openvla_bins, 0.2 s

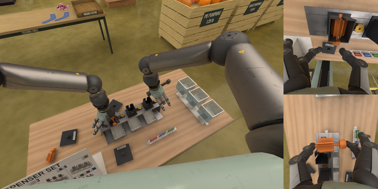R 113 19 764, 30 42 86, 49 70 -52, 79, tips 0 -51 145, 23 77 145, 0 45 147, -23 82 143. L -181 171 696, 5 69 73, 89 -36 27, 46, tips 0 33 145, 23 -97 133, 0 -31 146, -23 -99 132. Base. Camera 861, 0 -60 -80

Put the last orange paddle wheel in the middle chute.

96 125 121 128 132 133 129 128 128 128 128 128 128 128 128 128 128 128 128 96 142 115 128 126 136 93 128 128 128 128 127 127 128 128 128 128 128 128 128 128 128
